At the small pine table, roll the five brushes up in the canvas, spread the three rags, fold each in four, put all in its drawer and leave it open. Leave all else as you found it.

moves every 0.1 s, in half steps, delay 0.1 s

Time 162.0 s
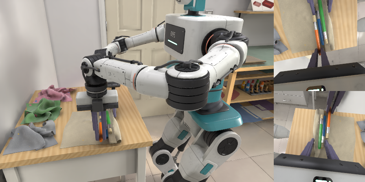C524 R468612432510588454402503483047e474556537 L467609393500600500599500517013e524537344

L507476504500500504500
L513484506498498508500
L520488510497498512500
L523488512497498517500
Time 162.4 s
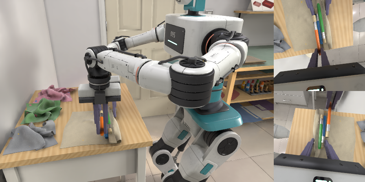C524 R468612432510588454402503483047e474556537 L469602394497600499598503517013e526535342

L526488516496498521500
L525490517495498523500
L521494515495498520500
L515498514497500517500
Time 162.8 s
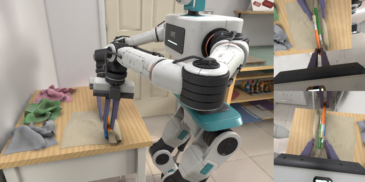C524 R468612432510588454402503483047e474556537 L474599397481598496596520518013e531534339

L507504516497500512500
L500510519498500511500
L498514522499500509500
L496516521499500506500
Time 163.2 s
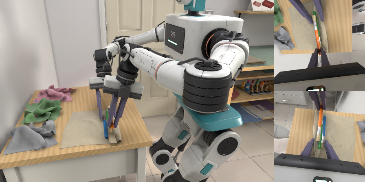C524 R468612432510588454402503483047e474556537 L476600400470595493593531518013e531535339

L497518517500500504500
L499518513
L498518511e490504508
L498518508e491502506
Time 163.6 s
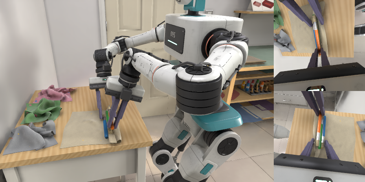C524 R468612432510588454402503483047e474556537 L475603404467594493592534518013e529538340

L499516506
L500510504
L499504502
hold
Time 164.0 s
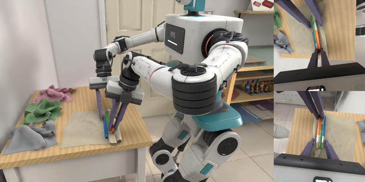C524 R468612432510588454402503483047e474556537 L475607406467594493592534518013e527539342

hold
L500500500
L500500500500500500514
L500500500500500500506
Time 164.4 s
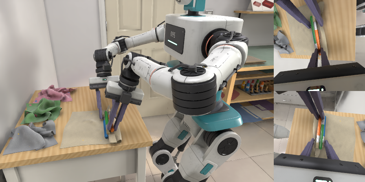C524 R468612432510588454402503483047e474556537 L475607406467594493592534518013e527539342

hold
hold
hold
hold
hold
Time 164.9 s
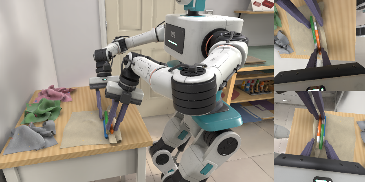C524 R468612432510588454402503483047e474556537 L475607406467594493592534518019e527539342

hold
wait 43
R500500500500500500507 L502492501
R500500500500500500513 L506484501
L508474502
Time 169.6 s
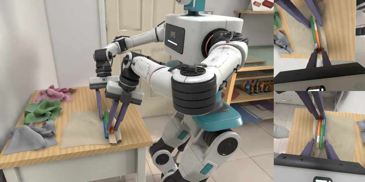C524 R468612432510588454402503483047e474556537 L475607406467594493592534518019e527539342

R501498503 L508470502
R500490507 L509474501
R497480512502500501500 L506480501
R495468520504500500500 L496490500499500497500
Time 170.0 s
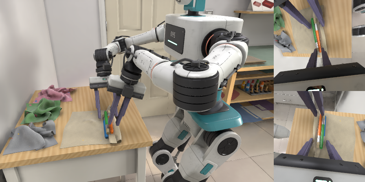C524 R468612433510588454402503483060e474556538 L477602406467594493592534518019e527536341

R493462526504500500500 L488498497500500496505
R493466526506500501500 L475502494501500494500
R494476525506500501503 L463504492502500489503
R486488519509500501500 L453504488504500486500
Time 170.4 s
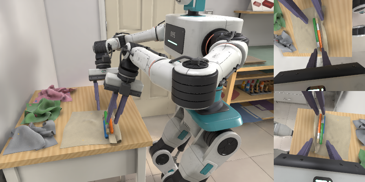C524 R467604438509590457401502483060e474551541 L474600406470595493593531518019e526535342

R476498516512500500492 L446504488504500486500
R462502509515500502500 L440506487502500485500
R449504507518500501484 L437508485503500483504
R437504504522502502500 L433508483504498481500
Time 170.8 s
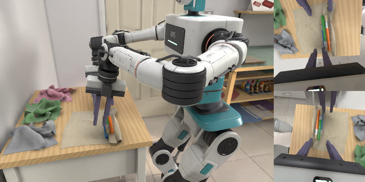C524 R463602441509593463401503483063e472548538 L464601403479598495596521519022e521535346

R429504501524502503482 L433508483505498484505
R426506499522502502500 L437508485504500486500e458496547
R428508499521502504494 L439510484504500486500
R431508498521502504500 L444510487503500488500
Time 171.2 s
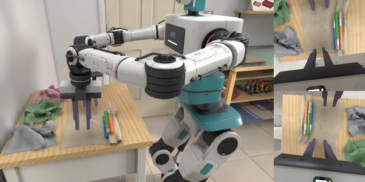C524 R446603442508598481401505485037e470542524 L448603399495600499598505520027e512536355

R438508498519502504500 L453512488501498491500
R453508497514500504500 L461510491500498496500
R466508498511500505500 L474512493499500497504
R479512496510500503500 L483516497
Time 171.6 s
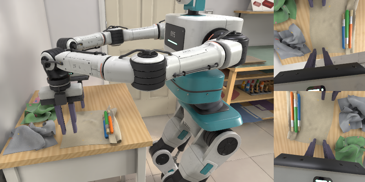C524 R434605442507600493401506487031e471539508 L439605397503600501598496520027e504536367

R487520494505500503503 L487520499
R491526495503500502500 L490522501499500502497
R493528496503500502500 L492526505
R496524495502500501494 L493524503
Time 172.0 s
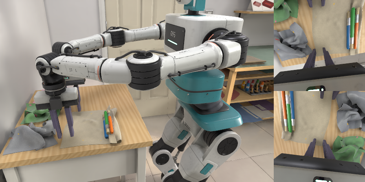C524 R430609441505600500401505487034e473539500 L435609397504600501598495520031e502538371

R498520496502500501500 L496520502
R498514499 L498514503
R500510500500500500504 L499510502
R500506500 L500506500
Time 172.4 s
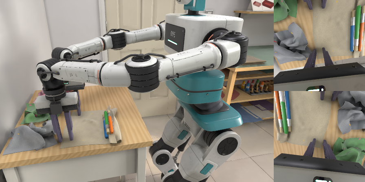C524 R429613440505600501401505487034e474541497 L434613397504600501598496520028e502541372

R500506500 L500506500
R500506500500500500500
hold
hold
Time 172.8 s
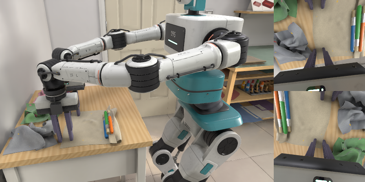C524 R429614440504600501401504487027e474541497 L434614398504600501598496520028e502541372

R500506500500500500496 L500506500501500498496
hold
hold
R500506500501500498506 L500506500500500500506
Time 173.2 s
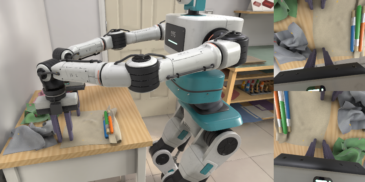C524 R429614440504600501401504487027e474541498 L434614398504600501598496520028e502541373

hold
hold
hold
hold
R502506501500500500494 L501506498501500498495
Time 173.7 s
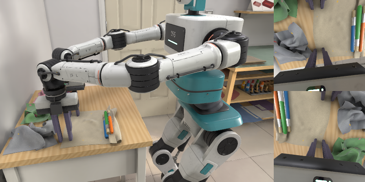C524 R429614440504600501401504487023e474541497 L434614398504600501598496520024e502541372

hold
hold
hold
R502506501499500497496 L503506499498500499495
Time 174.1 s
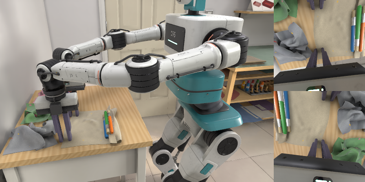C524 R429614440503600501401503487018e474541498 L434614398504600501598496520019e502541372

R504506500 L504506500
R506506501501500498496 L506506501501500498496
R508506502 L507506500
R508504502501500498497 L507506500501500498497
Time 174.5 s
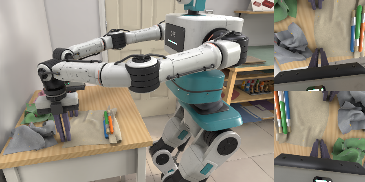C524 R429614440504600501401504487010e474541498 L434614398504600501598496520010e502541372

R506504501 L507506500
R506504501501500498495 L507506500498500499495
R508504502 L509506501
R508504502
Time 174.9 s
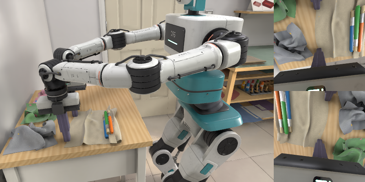C524 R431614440504600501401504487000e473541499 L435614398504600501598496520000e503541371

R506504501 L507506500
R506504501 L507506500
L507506500
R504504500
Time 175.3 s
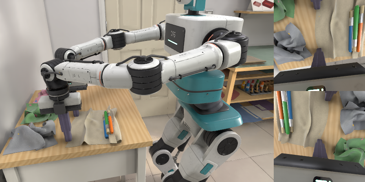C524 R432614441504600501401504487000e473542500 L436614398504600501598496520000e503541370

hold
hold
hold
R502502501499500497514 L504502500502500497514
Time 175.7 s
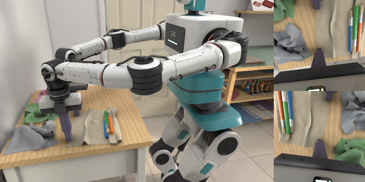C524 R432614441504600501401504487000e473542501 L436614398504600501598496520000e503541369

R504500500499500497509 L504500500500500496509
R504496500500500496500 L504498500500500496500
R506494501500500496511 L506494501500500496511
R508496502501500498500 L508496502
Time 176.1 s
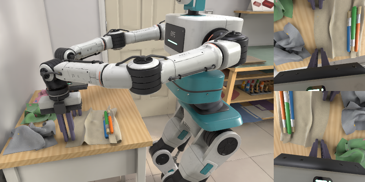C524 R433613441507600501401507487009e473542501 L437614398507600501598493520008e503541370

R510498503500500500504 L510498503500500500504
R510500503500500500500 L509500501
R508500502 L506500501
R504502500 L504504500
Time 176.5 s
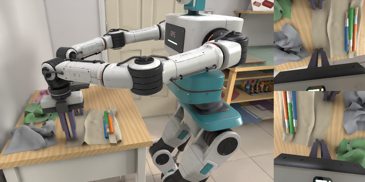C524 R435613441507600501401507487012e472542502 L439613399507600501598493520012e504541369

R500506500 L502506501
R500508500 L500506500
R500506500500500500506 L500506500500500500506
L498506499
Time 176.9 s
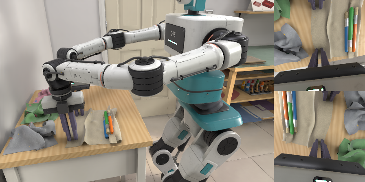C524 R435614441507600501401507487012e472542503 L440614399507600501598493520012e504541368

R497504501500500500511 L497506498501500498511
R496504500 L496506500
R494504499501500498507 L496506500500500500506
R494504499 L497506498
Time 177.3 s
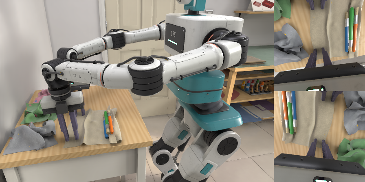C524 R435614441506600501401506487023e472542503 L439614399507600502598493520023e504541369

R496504500500500500506 L495506497500500500506
R496504500
R496504500500500500505 L497504498501500498506
R496504500 L497504498
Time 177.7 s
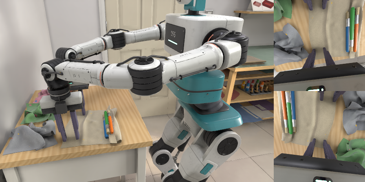C524 R434613441507600501401507487034e473542502 L438614399506600502598494520034e503541369

R496504500 L497506498
L497506498
hold
hold
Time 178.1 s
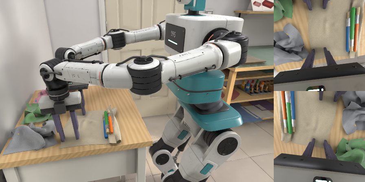C524 R434613441506600501401506487039e473542501 L438613398507600502598493520040e503541370

hold
R498506499501500503500 L500508500498500503500e502494492
R498508499499500506500 L500508500496500507500
R497508501498500508500 L501510498498500508500
R500508500498500508500 L500510500500500507500
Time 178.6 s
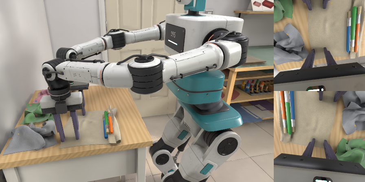C524 R433614441504600501401504486039e472542503 L438614398503600500598497520040e504540368

L500508500
R500506500
hold
hold
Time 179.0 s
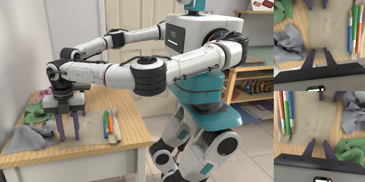C524 R433614441500600500401500486039e472542505 L438614398500600500598500520040e505540366

R500506500500500500495 L501508498498500499494
hold
R500506500501500498495
hold
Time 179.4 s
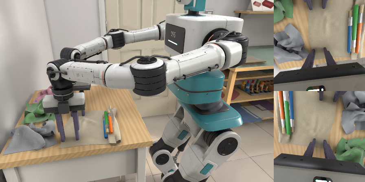C524 R433614441499600500401499486035e472542506 L438614398500600500598500520039e505540366

hold
hold
R500506500500500500494 L500508500501500498495
hold
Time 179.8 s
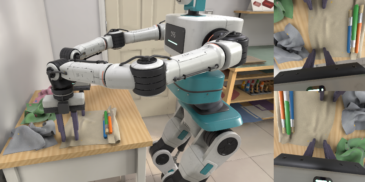C524 R433614441500600500401500486035e472542505 L438614398500600500598500520034e505540366

hold
hold
hold
hold
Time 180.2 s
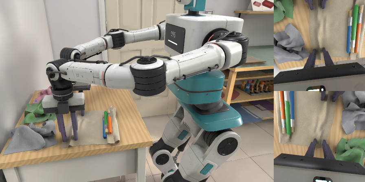C524 R433614441499600500401499486029e472542505 L437614398500600500598500520029e505540366

R502506501498502499495 L503508499500500500495
L504508500
R504506500501500498495 L506508501499500497490
R507506500 L507508500
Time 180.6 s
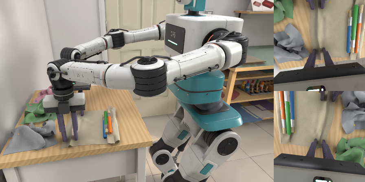C524 R433614441499600499401499487024e472542506 L438614398499600500598501520029e505540365

R507506500501500498495 L507508500501500498490
R508506502 L509508501
R508506502500500500496 L509508501501500498496
R507506500 L509508501
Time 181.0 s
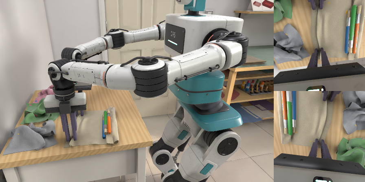C524 R435614441500600500401500487014e472542506 L439614399499600500598501520014e506541365

R507506500501500498497 L509508501498500499497
R509506501 L509508501
R507506500499500497495 L507508500
R506506501 L509508501501500498495
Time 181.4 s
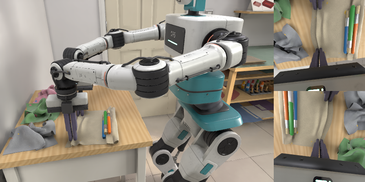C524 R436614441499600500401499487002e471542507 L440614399499600500598501520004e506541364

R508506502 L509508501
R509506501 L509508501
R507506500 L509508501
R507506500 L507508500
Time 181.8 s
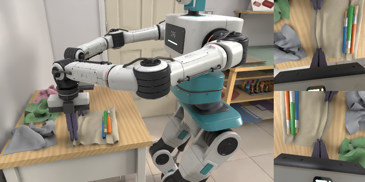C524 R437614441500600500401500487002e471542508 L441614399499600500598501520002e507541363

hold
L504508500
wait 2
R502500501500498500500 L504500498
R500494500 L504494498499502497500
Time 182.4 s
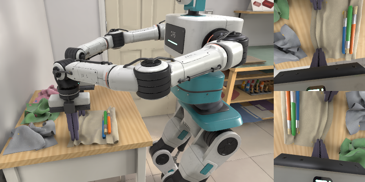C524 R438614441500600500401500487002e471542509 L442614399499600500598501520002e507541362

R498482499 L503482499499506497500
R498472496500498500500 L502470501500506500500
R499470497 L500466500500504500500
R500470500 L501466498500504500500
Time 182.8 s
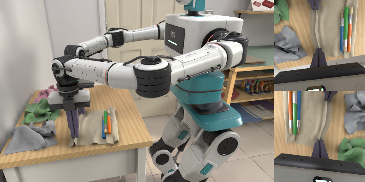C524 R437611441500600500401500486002e471541509 L442611399500600500599500517002e507539362

R502468501 L506468501
R509468501501498498500 L511468502
R516468500 L517464503
R521468504 L523464505501500498500
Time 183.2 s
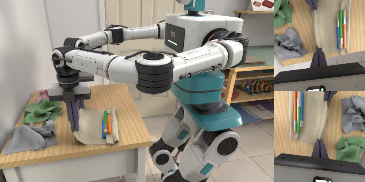C524 R438604441500600500401500485002e470537509 L444603399499600500599501515002e508536361

R526468507 L528466503e510478483
R527470505 L530468504
R530474504 L535472505
R532480505 L535478505
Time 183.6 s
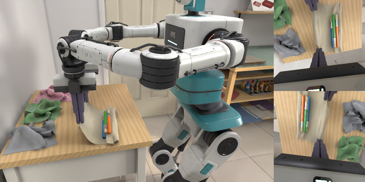C524 R444596442500600500401500485002e470534512 L449595400500600500599500515002e511532357

R532486505 L534484506
R532490505 L534488506
R535490505 L536492506
R537492504 L539492505
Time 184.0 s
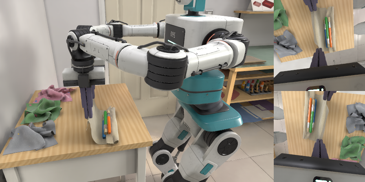C524 R451593443500600500401500485002e469533516 L457591402500600500599500515002e514530353

R539494505 L541492506
R538494507 L543494507
R538496507 L541496509
R536500506 L541500506
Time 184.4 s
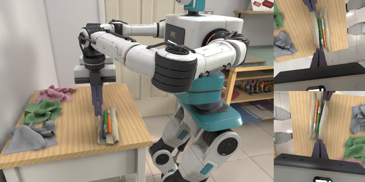C524 R459591444500600500401500485002e469532518 L466590403500600500599500515002e518530349

R536506506 L541506506
R538510507 L541512506e514500488
R538518507 L538520507e515502486
R535526505 L536526506
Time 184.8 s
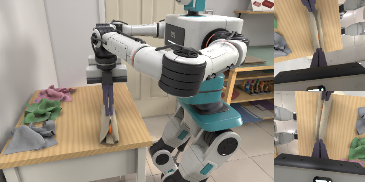C524 R467592446500600500401500485002e469533520 L475591404500600500599500515002e521531346

R530528504 L534530506
R526528504 L530530504
R521528504 L521530504
R517528503 L518530501
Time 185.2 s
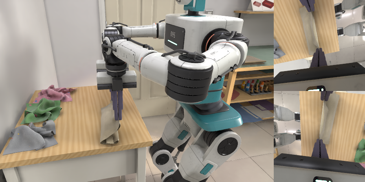C524 R474598447500600500401500485002e469536522 L482597406500600500599500515002e524533343

R513526501 L515528502
R512526500 L512528503
R509526501 L511528502
R506524501 L507526500
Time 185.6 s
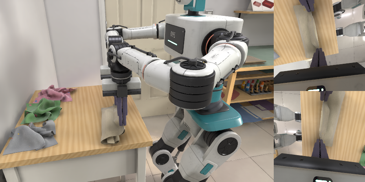C524 R477604447500600500401500485002e470539522 L486603406500600500599500515002e526536342

R502522501 L503526499
R500522500 L500526500
R500520500 L497522501
R500514500 L497516501
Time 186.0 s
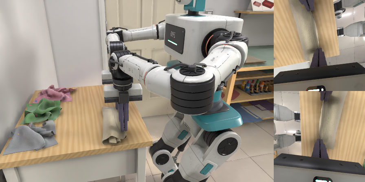C524 R478609447500600500401500485002e470542522 L487609406500600500599500515002e526539342

R498506499
L500502500
R500500500
hold
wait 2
